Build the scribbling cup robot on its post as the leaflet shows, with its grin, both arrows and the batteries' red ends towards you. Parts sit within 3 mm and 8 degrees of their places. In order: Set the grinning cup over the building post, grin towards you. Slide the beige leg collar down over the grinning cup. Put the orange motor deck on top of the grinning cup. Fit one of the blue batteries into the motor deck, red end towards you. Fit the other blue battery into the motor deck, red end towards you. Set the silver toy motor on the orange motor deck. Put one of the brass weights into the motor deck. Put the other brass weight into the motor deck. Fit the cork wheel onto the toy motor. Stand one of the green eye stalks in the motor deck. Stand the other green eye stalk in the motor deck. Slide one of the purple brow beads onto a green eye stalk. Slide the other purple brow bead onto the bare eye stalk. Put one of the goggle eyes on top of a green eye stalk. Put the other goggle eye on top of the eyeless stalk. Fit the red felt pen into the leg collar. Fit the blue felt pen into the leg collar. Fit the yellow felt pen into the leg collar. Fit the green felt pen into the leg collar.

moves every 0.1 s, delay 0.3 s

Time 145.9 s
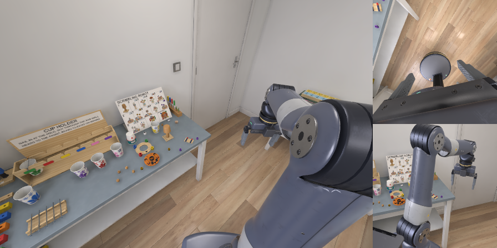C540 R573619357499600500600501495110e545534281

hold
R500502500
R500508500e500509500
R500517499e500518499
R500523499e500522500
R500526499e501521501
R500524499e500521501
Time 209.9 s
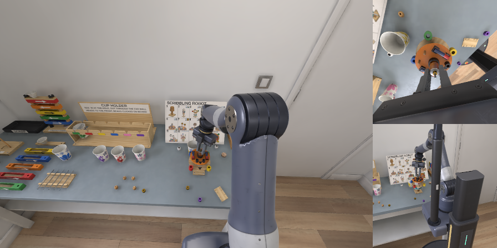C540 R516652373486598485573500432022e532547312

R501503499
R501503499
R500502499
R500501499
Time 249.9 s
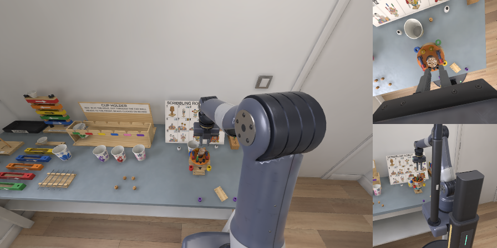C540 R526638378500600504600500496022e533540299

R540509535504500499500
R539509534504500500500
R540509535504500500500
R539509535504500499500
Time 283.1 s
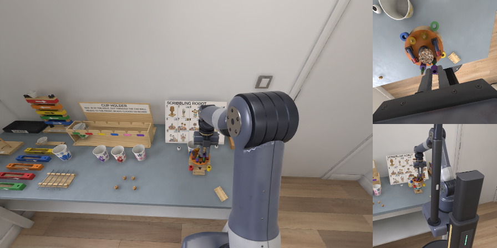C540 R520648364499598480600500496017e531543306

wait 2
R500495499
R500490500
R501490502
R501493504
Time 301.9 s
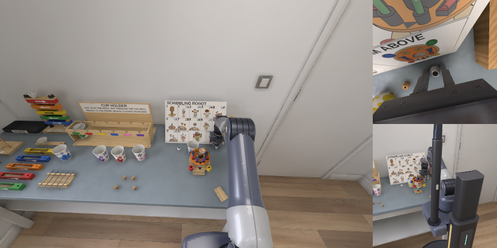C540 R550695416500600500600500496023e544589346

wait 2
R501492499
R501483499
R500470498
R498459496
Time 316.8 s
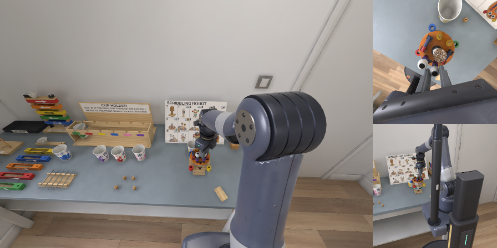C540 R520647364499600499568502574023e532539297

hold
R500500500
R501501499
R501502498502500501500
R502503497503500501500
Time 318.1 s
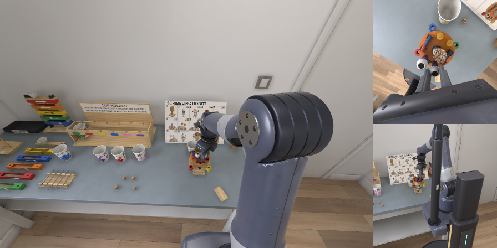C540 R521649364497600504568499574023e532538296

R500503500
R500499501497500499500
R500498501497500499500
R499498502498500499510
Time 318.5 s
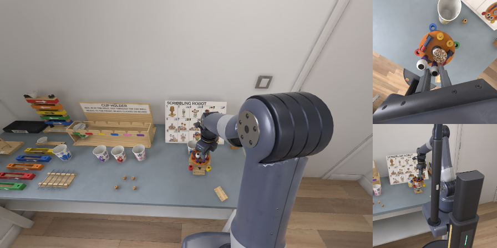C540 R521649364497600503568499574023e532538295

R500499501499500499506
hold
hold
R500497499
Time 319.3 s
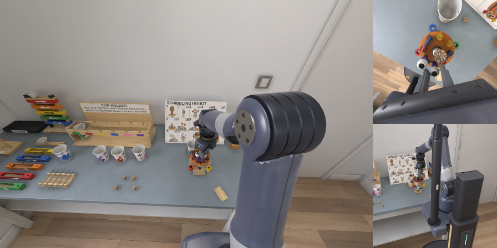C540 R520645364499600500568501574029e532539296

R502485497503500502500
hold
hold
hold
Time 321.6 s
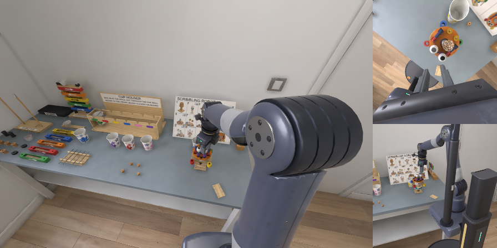C540 R521637364497600503568500574029e534536289

B489443573
B489441576
B489438580
B489437582
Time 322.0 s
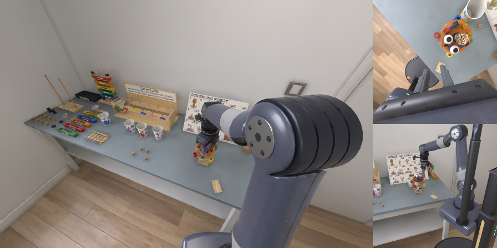C540 R521637364497600503568500574029e532536290

B488435583
B488436583
B488435585
B489436583
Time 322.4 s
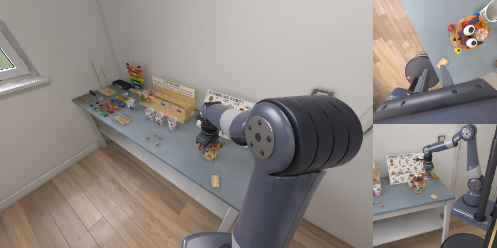C540 R520637364497600503568500574029e532536290

B489435583
B489437580
B488439578
B489443574
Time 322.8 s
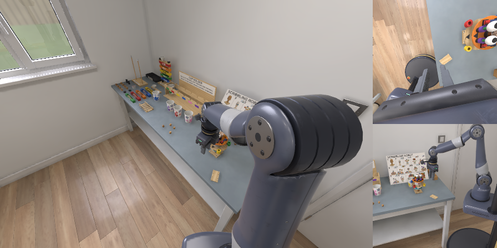C540 R520637364497600503568500574029e531536290

B490446571
B490450565
R500500500 B490454560
B491458555
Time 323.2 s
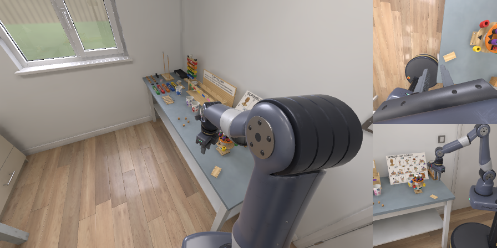C540 R520637364497600503568500574029e532536290

B492461549
B493467542
B494472536
B495479529
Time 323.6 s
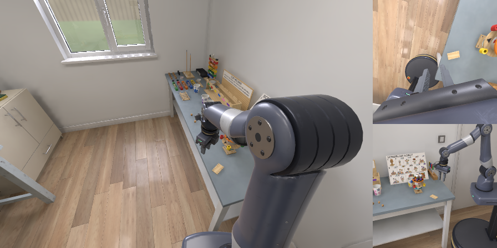C540 R520637364497600503568500574029e533536289

B496484522
B497489514
B499494506
B500493504
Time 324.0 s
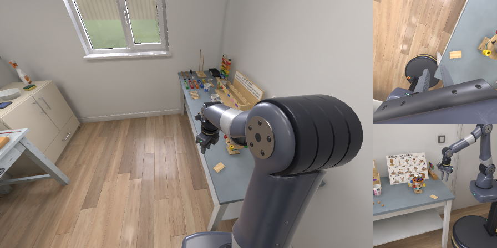C540 R520637364497600503568500574029e533536289

B501484509
B503469516
B504456523
B505447528
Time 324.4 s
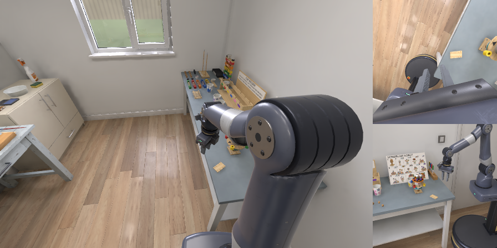C540 R521637363497600503568499574029e535536289

B506442531
B506439532
B506441532
B505447528
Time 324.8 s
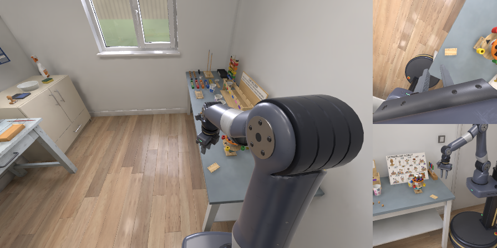C540 R521637364497600503568500574029e531536289

B504455524
B503468518
B502482511
hold
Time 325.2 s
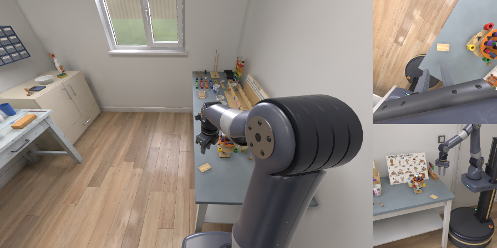C540 R520637364497600503568500574029e533536289

hold
hold
hold
hold
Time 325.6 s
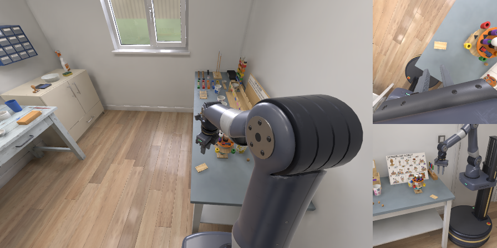C540 R520637364497600503568500574029e534536289

R510500497500504500500
R521500494500508500500
R534501491500514500500
R545501489500519500500
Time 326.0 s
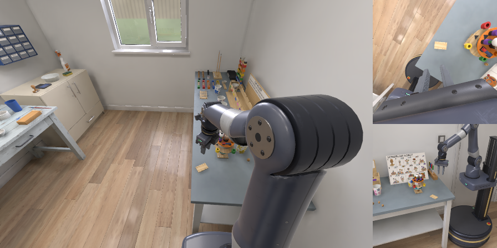C540 R522637363497600503569500572029e534536288

R552501487499521499500
R553502486499521499500
R554502486500522499500
R554502486500523500500
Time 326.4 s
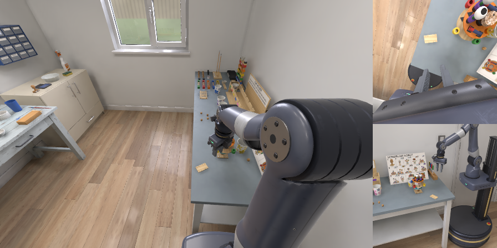C540 R542638358498600503587500549029e538535285

R555501486499523500500
R554502486499522499500
R554502486499522499500
R554502487499522499500
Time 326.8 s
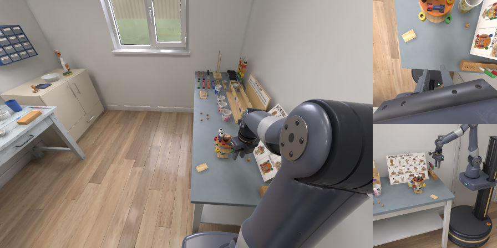C540 R563639353499600503598501521029e544534282

R554502487499522499500
R553502487499522500500
R553501487499523500500
R553501487499522499500
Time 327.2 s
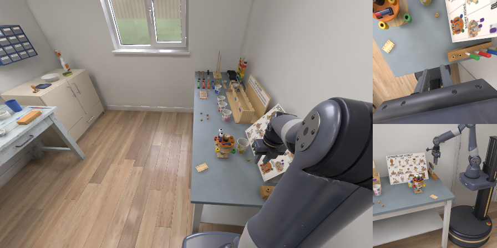C540 R589640346500600502599500484029e550536284

R554503486499522499500
R553505486500522500500
R550510488500521500500
R544516489499519500500
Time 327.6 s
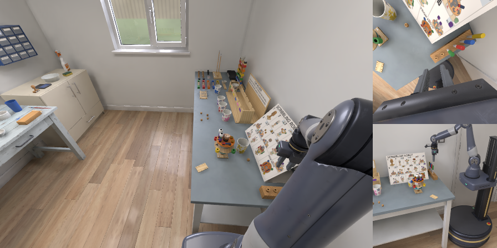C540 R609641341500600501590500456029e560539287

R531524492499513499500
R518528495500508499500
R508524498
R502516499
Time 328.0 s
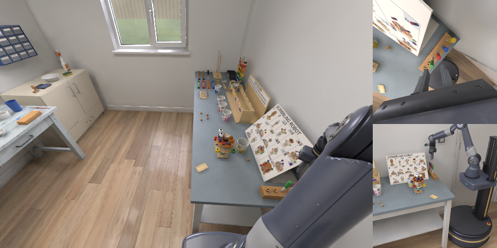C540 R628648337500600500574500433029e572544291

R499508500
hold
hold
hold
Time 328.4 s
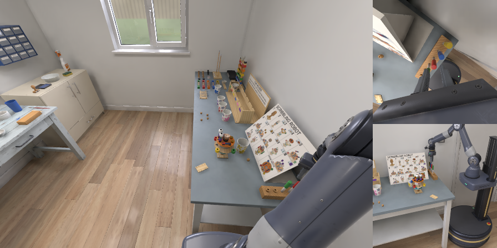C540 R630656336500600500572500431029e576547293

hold
hold
R499499500
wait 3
R497508499
R496516499
R497522500
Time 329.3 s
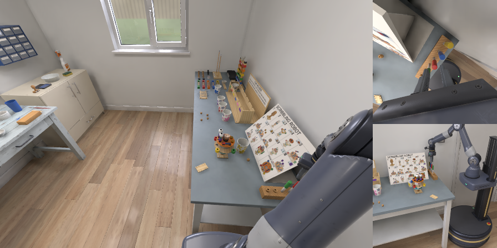C540 R630656336500600500572500431029e576547293

R499523500
R500517499
R500509499
hold
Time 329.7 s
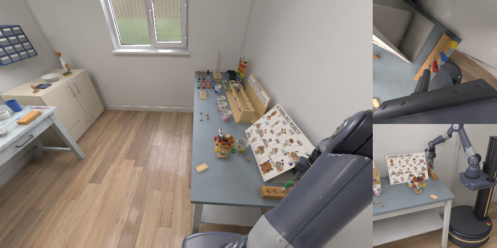C540 R629665336500600500572500431029e579550296

hold
R499500500500500500471
hold
hold
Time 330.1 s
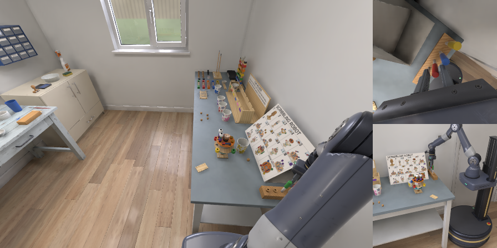C540 R629667336500600500572500431029e580551297

hold
hold
hold
hold
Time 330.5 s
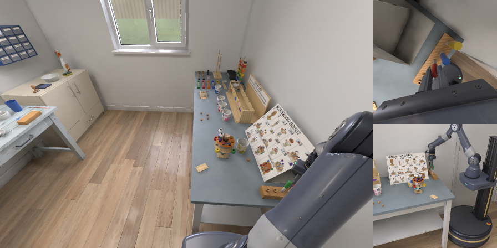C540 R629667336500600500572500431014e580551297

hold
R500490499
R500480499
R500473499
R499470500
R499463501
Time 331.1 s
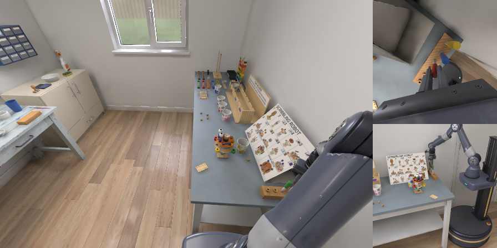C540 R629663336500600500572500431014e578549295

R497456502500499500500
R494450504500498500500
R491447508500496500500
R485450514500494500500
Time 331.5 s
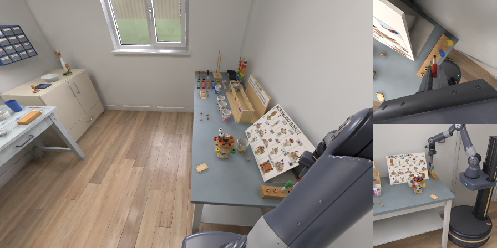C540 R628644337500600500573500432014e572544291

R479454520500492500500
R472462526500489500500
R467471531500486500500
R464479536500484500500
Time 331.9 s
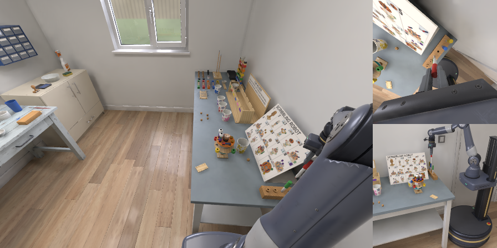C540 R622626343501600500579500438014e564540287

R462484537500484500500
R461486538500483500500
R461486537500483500500
R462487537500484500500
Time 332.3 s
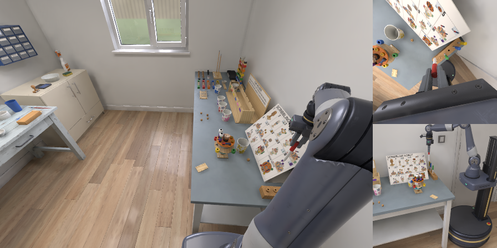C540 R605615360501600500592499460014e558539290

R462487538501484500500
R462486538501484500500
R462486536500484500500
R461486537500483500500
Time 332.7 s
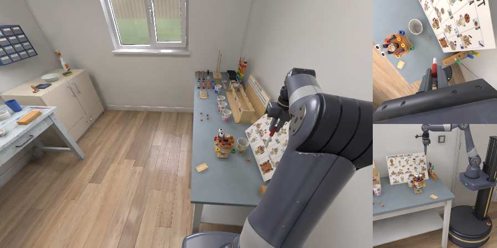C540 R588609376502600500599498484014e554541297

R462486537501483500500
R462486537501484501500
R462487536500484500500
R463491535500484500500
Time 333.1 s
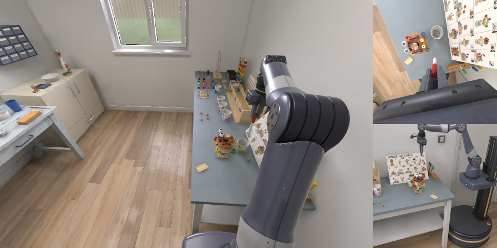C540 R573604391502600501600498507014e550546308

R465498534501485500500
R470512530501487500500
R475527525500489500500
R481540518501492500500
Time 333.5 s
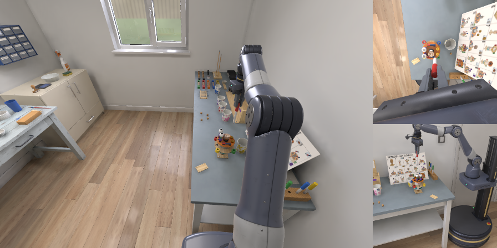C540 R556601408502600502595497532014e546556322

R487548512501494500500
R492552507501496501500
R496553504500498501500
R498547501500499500500
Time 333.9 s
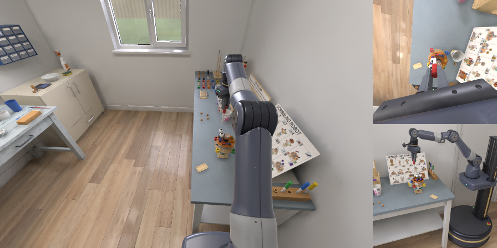C540 R548619416502600502590497543014e542562329

R499538500
R500524499
R500511499
R500503499
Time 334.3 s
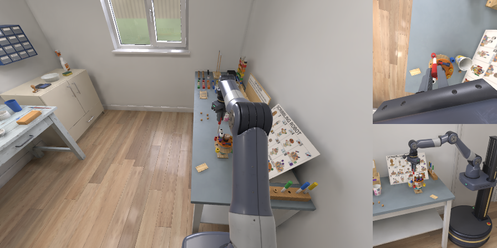C540 R547639416502600502590498544014e542565331

hold
hold
R501499499
hold
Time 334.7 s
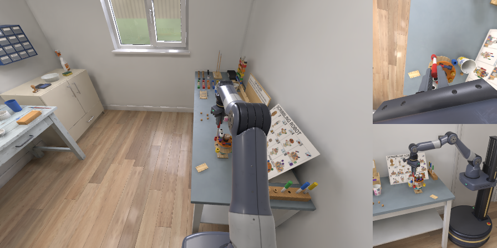C540 R547641417502600502590498544014e541565332

hold
R501499499
hold
R501499498
hold
R501499499
hold
R500501498
R498505497500500501500
R497509497500500502500
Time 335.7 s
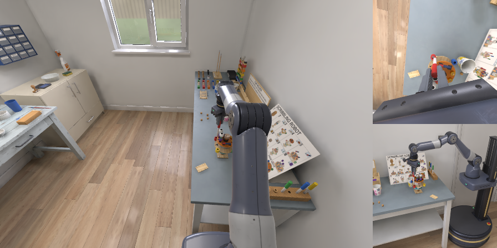C540 R547641416502600502590498544014e542565332

R499512498
R500516499
R500519499
R500522499
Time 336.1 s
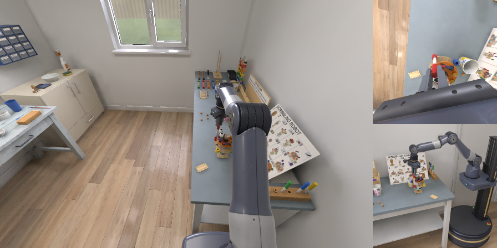C540 R546644416500600502590499544014e542566332

R500524498
R500524498
R500522499
R500517499
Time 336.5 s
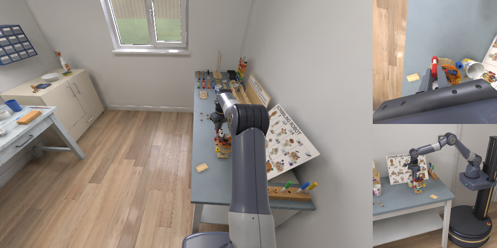C540 R546656415500600502590499544014e542568334

R500511499
R500505500499499499500
R500504500497500497500
R499505500497500497500
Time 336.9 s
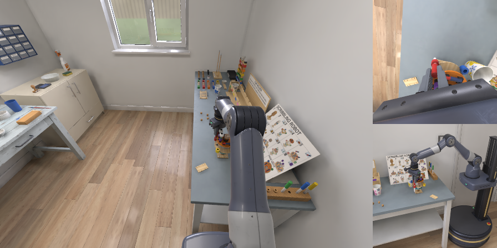C540 R546662416500600502590499544014e542571336

R499507500498500498500
R500509500499500499500
R500512500499500500500
R500513500
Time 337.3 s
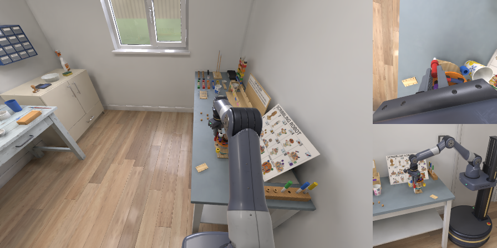C540 R546663416504600498590497544014e541574338

hold
hold
R500505499501500501500
R500498499502500502500
R501496498503500502500
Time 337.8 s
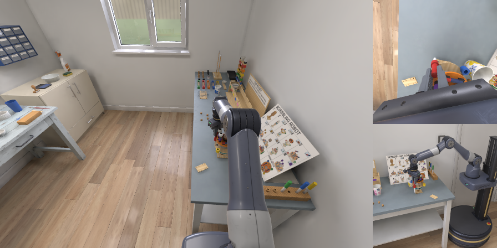C540 R546663417504600498590498544014e541574339

R501495498503500503510
R501496498502500502500
hold
hold
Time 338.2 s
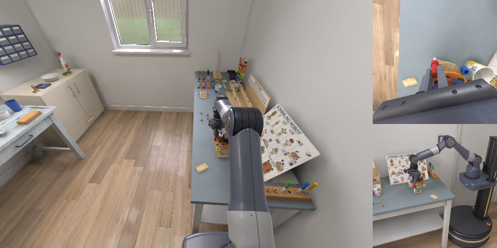C540 R546662416500600502590499544016e542571336

R500498499
R500494499
R500489499
R500483499
